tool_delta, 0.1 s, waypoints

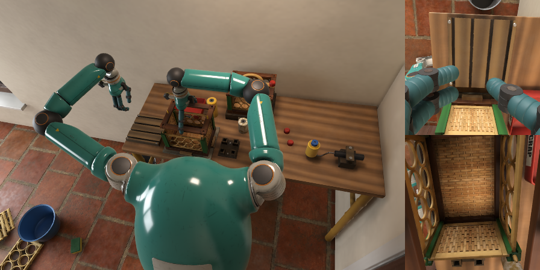R -186 930 767, 1 100 0, 27 -1 96, 126, tips 0 -87 138, 12 87 138, -12 87 138. L -456 877 825, 0 100 0, 27 0 96, 27, tips 0 23 145, 12 -21 147, -12 -21 146. Base. Camera 1106, -10 81 58, 99 13 0

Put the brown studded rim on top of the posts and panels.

R510499515500501500500t500511505i500491504m500491504 L499500500500500500499t500500500i500499500m500500500
